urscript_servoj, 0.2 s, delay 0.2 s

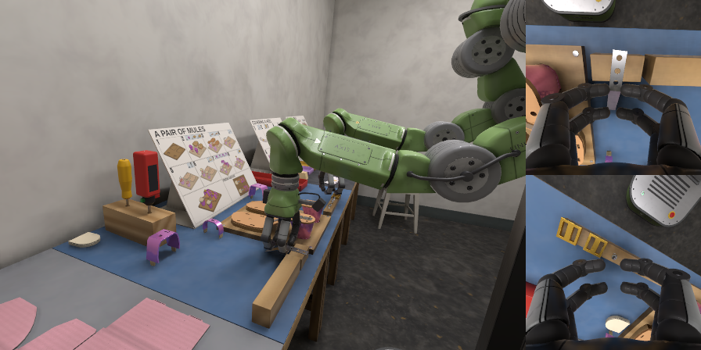R joints -3 -35 80 56 135 127 17, 438 -180 43, 0 0 -100, -51 86 0, 18, tips 19 -17 130, 18 17 131, -18 17 131, -18 -16 131. L joints 4 -22 67 56 45 -127 -49, 469 225 23, 0 0 -100, -1 100 0, 13, tips 19 16 131, 18 -13 131, -18 -12 130, -18 12 130. Torso joints 712. Base. Camera 286 757 347, 39 -88 -26, -91 -42 4
servoj([-0.0477, -0.6032, 1.4008, 0.9771, 2.3588, 2.2137, 0.3011]) # right
rq_move(219) # right
set_thumb([0.019, -0.017, 0.130]) # right
set_index([0.018, 0.017, 0.131]) # right
set_middle([-0.018, 0.017, 0.131]) # right
set_ring([-0.018, -0.016, 0.131]) # right
servoj([0.0726, -0.3799, 1.1695, 0.9820, 0.7851, -2.2098, -0.8548]) # left
rq_move(229) # left
set_thumb([0.019, 0.016, 0.131]) # left
set_index([0.018, -0.013, 0.131]) # left
set_middle([-0.018, -0.012, 0.130]) # left
set_ring([-0.018, 0.012, 0.130]) # left
set_torso([0.712])
set_base([0.000, 0.000, 0.0000])

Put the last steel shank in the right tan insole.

rq_move(218) # right
set_ring([-0.018, -0.017, 0.131]) # right
rq_move(232) # left
set_thumb([0.019, 0.015, 0.130]) # left
set_index([0.018, -0.011, 0.130]) # left
set_middle([-0.018, -0.005, 0.130]) # left
set_ring([-0.018, 0.006, 0.130]) # left
set_base([0.000, 0.000, 0.0001])
